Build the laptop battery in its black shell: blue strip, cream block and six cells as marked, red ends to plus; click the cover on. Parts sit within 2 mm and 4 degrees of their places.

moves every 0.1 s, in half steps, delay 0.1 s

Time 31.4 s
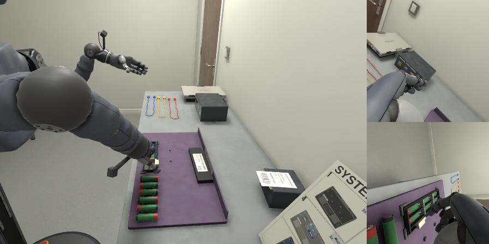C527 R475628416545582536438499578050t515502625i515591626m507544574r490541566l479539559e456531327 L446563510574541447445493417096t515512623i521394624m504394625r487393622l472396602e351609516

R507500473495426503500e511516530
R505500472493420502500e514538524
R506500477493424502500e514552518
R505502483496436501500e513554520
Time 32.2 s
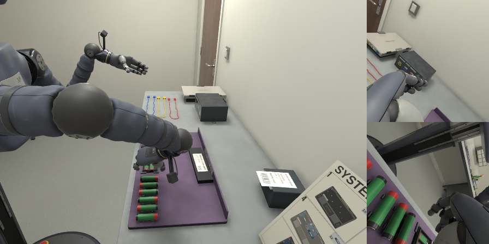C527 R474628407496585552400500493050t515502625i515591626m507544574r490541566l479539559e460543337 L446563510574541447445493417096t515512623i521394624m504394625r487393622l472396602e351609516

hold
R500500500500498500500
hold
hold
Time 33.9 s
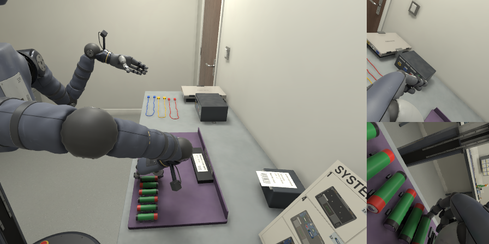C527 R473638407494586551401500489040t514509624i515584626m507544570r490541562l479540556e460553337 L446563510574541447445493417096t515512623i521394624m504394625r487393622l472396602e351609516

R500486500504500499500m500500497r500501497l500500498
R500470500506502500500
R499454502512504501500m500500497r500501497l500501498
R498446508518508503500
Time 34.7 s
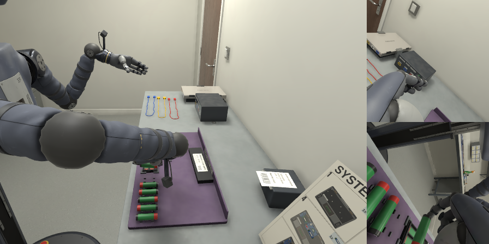C527 R473626414506575566400500508039t515510624i515584625m507544564r490542557l478541552e458550326 L446563510574541447445493417096t515512623i521394624m504394625r487393622l472396602e351609516

R481498594516576496500
R481500594509574496500
R481502596507574498500
R482506599502576499500
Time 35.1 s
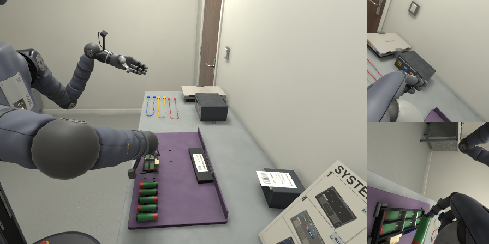C527 R471625436548566558423500563040t515510624i515584625m507545563r490543556l478542551e459550329 L446563510574541447445493417096t515512623i521394624m504394625r487393622l472396602e351609516

R484508601499576502500
R486512600497574503500e502498658
R488520592497570505500e490548632 Le496498499
R489524572496556507500e486574593
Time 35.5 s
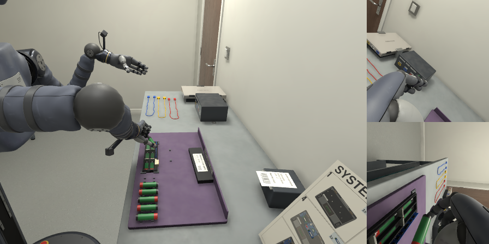C527 R469626453568567529461499592040t515510624i515584625m507545563r490543556l478542551e461546353 L446563510574541447445493417096t515512623i521394624m504394625r487393622l472396602e350609516

R491522541498536506500t500518498i502482498e487560557
R497514520499518502500e490536529
hold
hold
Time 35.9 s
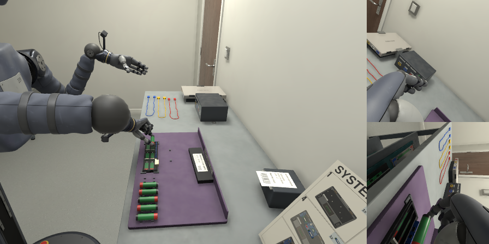C527 R468631463571571507489500599040t515510624i516584625m507545563r490543556l478542551e459558367 L446563510574541447445493417096t515512623i521394624m504394625r487393622l472396602e350609517

hold
hold
hold
R502504501
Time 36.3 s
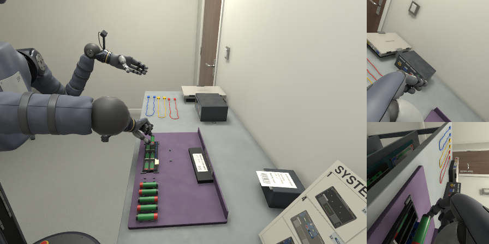C527 R468631463571570507490500599040t515510624i516584625m507545563r490543556l478542551e458558367 L446563510574541447445493417096t515512623i521394624m504394625r487393622l472396602e350609516

R502510501499500502500
R502518501
R502522501t501514499i501487499
R500522500t500505500i500496500
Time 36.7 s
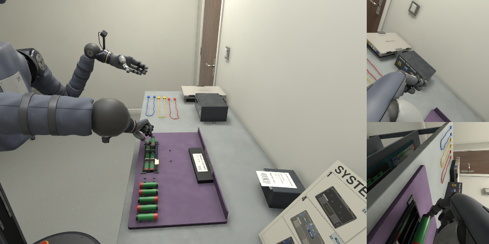C527 R469633463570571507490500599040t515510624i516584625m507545563r490543556l478542551e458560368 L446563510574541447445493417096t515512623i521394624m504394625r487393622l472396602e350609516

R500514500t500499500i500501500e499520496
R500506500t500498500i500502500e500516492
Rt500497500i500503500
Rt500497500i500503500
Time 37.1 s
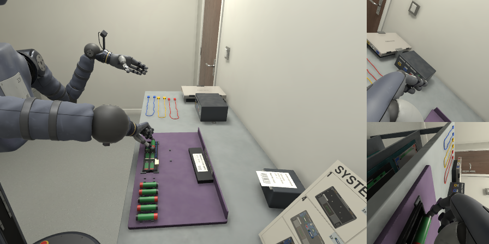C527 R468636463570571507489500599043t514508624i516586625m507545563r490543556l478542551e458564367 L446563510574541447445493417096t515512623i521394624m504394625r487393622l472396602e350609517

Rt500497500i500502500
Rm500499505r500499502l501498502
R500490500m500498507r500498506l501497503
R501480498i499500500m500499507r500500505l500499504
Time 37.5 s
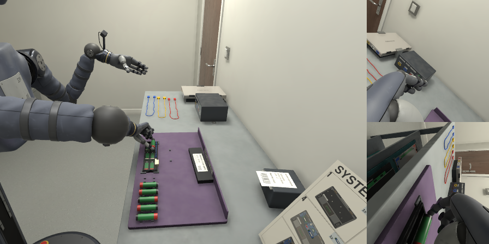C527 R469636463570571507489500599047t515505624i516589625m507544566r490542558l479540552e458564367 L446563510574541447445493417096t515512623i521394624m504394625r487393622l472396602e350609517

R501476480494500500500m500500506r500499503l500499503
R500478461486498498500r500500502
R500484452482500497500r500500502l500500502e508468479
R502492455482500497500m500500501r500500502e506484479
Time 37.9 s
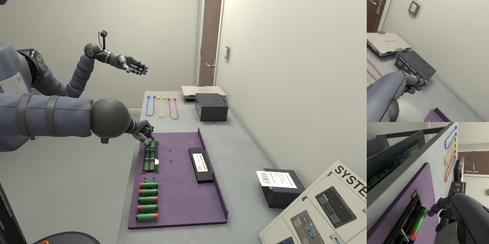C527 R469631456571571502489508599047t514504624i515589625m507543573r490541563l478539556e459557364 L446563510574541447445493417096t515512623i521394624m504394625r487393622l472396602e350609516

R501510473488500499500r500500502l501500502e502506486
R501524490r500500502l501500502e499520496
R498528499r500500502e497522503
R498528499r500499501l500500501e498514508
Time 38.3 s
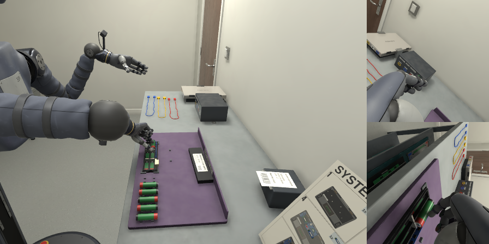C527 R469633453571570499489513599046t514504624i512589625m507543574r490541565l479539558e460558362 L446563510574541447445493417096t515512623i521394624m504394625r487393622l472396602e350609516

R498522499i504500500l500500501e498506506
Re498506506
Ri505501501
Ri506501501
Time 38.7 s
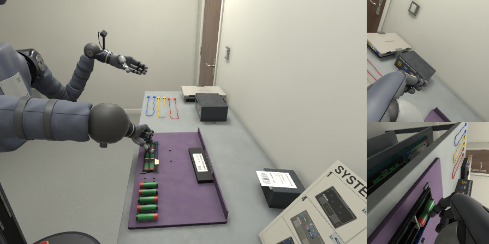C527 R469635453572569499490512599047t514504624i512589625m507543574r490540566l479539559e459560362 L446563509574541447445493417096t515512623i521394624m504394625r487393622l472396602e351609517

hold
Ri507501501
hold
Ri508501501
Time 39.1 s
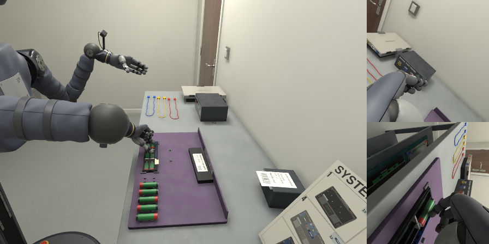C527 R469634453572569499490511599047t515504624i512589625m507543574r490540566l479539559e459560362 L446563510574541447445493417096t515512623i521394624m504394625r487393622l472396602e351609517

Ri509501501
hold
Ri509501501
hold
Ri509501501
hold
Ri510501501
hold
Rt501500500
hold
Rt500499500
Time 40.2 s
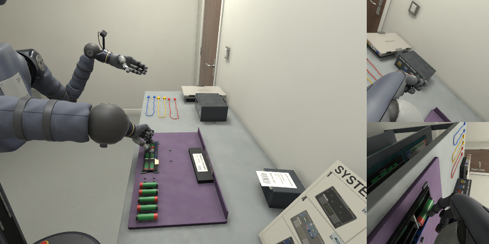C527 R470634453572569499491511599047t515504624i515589625m507543574r490540566l479539559e459560361 L446563509574541447445493417096t515512623i521394624m504394625r487393622l472396602e351609517

R492510498493498502500t500498500i510503501
R492498498494496498500i510504501
R491482496495494495500
R490466489497490489500
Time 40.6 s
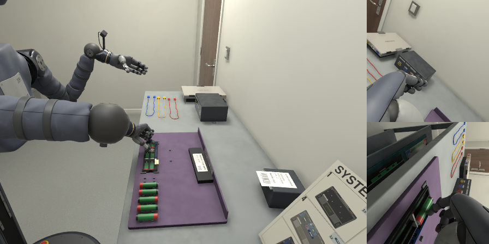C527 R470633453573568499491511599049t515503624i518591626m507543574r490540566l479539559e460560361 L446563510574541447445493417096t515512623i521394624m504394625r487393622l472396602e351609517

R497462466500476485500i503502500e508480444
R507468434504458486500i494500499e508490384
R514482407506444493500i492499499e499480345
R518492391506436500500i494498499e484462341
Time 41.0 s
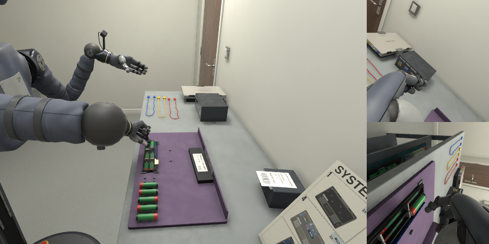C527 R469626446578562513475513596051t515503624i522593626m507543574r490540566l479539559e461556348 L446563510574541447445493417096t515512623i521394624m504394625r487393622l472396602e350609517

R517496389505432505500i496499500
R514498392499432510500
R515502394494434515500i499500500
R522504394490436516500e481446464
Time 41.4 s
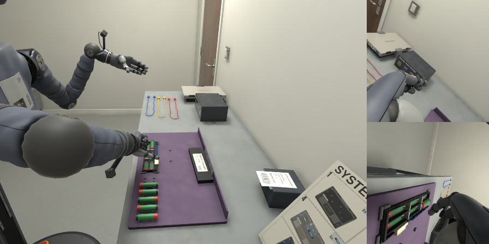C527 R472625424561562549433509573050t515502624i515592626m507543574r490540566l479539559e455547319 L446563509574541447445493417096t515512623i521394624m504394625r487393622l472396602e350609516

R525506389483432518500e492462492
R525510382475428518500e504474518
R524510386471430515500e512492532
R521512396470432513500e515520531
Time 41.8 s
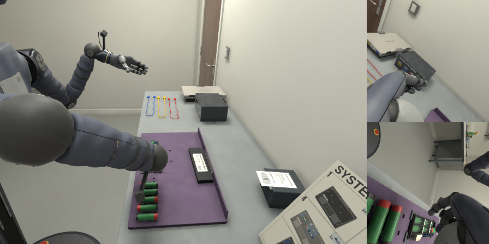C527 R474626398519575563403504525050t515502624i515591625m507543574r490540566l479539559e454538317 L446563510574541447445493417096t515512623i521394624m504394625r487393622l472396602e350609517

R518512416473444509500e514530526
R512512445480464505500e509524519
R507508473487482501500e502514507
R503504490
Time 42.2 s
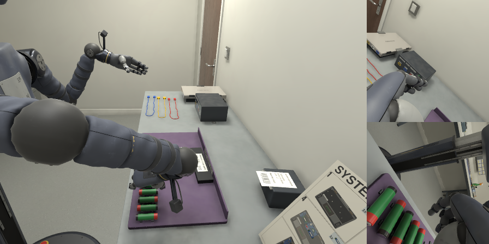C527 R476629383495584554400500492050t515502624i515591625m507543574r490540566l479539559e455543319 L446563510574541447445493417096t515512623i521394624m504394625r487393622l472396602e350609516

hold
R500500500
hold
hold
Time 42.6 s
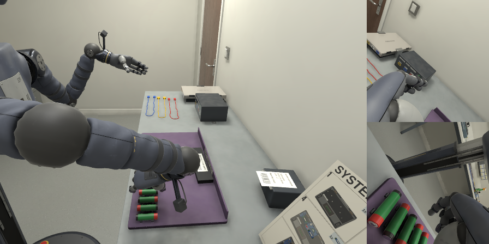C527 R476629382494586551401500489050t515502624i515591625m507543574r490540566l479539559e456544320 L446563510574541447445493417096t515512623i521394624m504394625r487393622l472396602e350609517

R498508499
R498518499e502522499
R498528499500498500500e501534496
R498534499t500504500i500496500e499534496
R498532499t500507500i500494500e499532498
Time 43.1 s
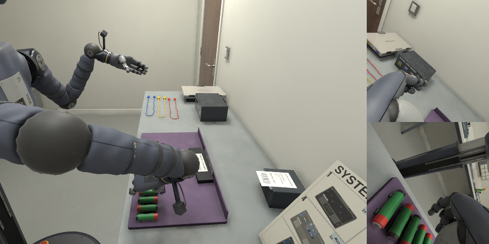C527 R476633382494586551401500488050t515502624i515591625m507543574r490540566l479539559e456548319 L446563510574541447445493417096t515512623i521394624m504394625r487393622l472396602e350609516

R500522500t500506500e499526498
R500512500t500502500
Rt500499500i500495500
Rt500504500
